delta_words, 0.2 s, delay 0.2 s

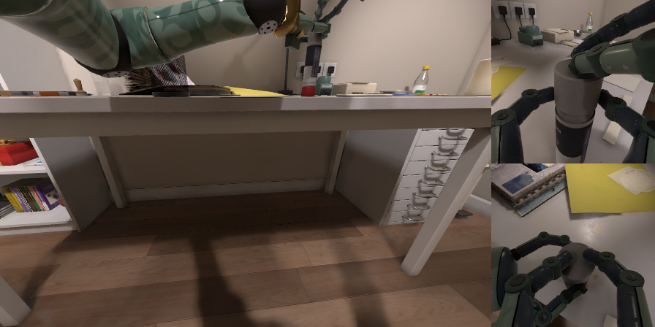R 153 -146 436, -48 55 68, 80 -4 60, 7, tips 0 -6 95, 0 12 97. L 152 -115 441, 72 5 70, 70 0 -72, 27, tips 0 22 93, 0 -16 93. Head 39 23. Camera 755, 0 39 92, 100 0 0

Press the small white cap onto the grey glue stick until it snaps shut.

R right 2 down 13 away 8 tipnear 4 tipleft 3 open 3t500496502i500499502 L right 1 down 7 near 2 tipnear 1 close 15t500461474i500542458
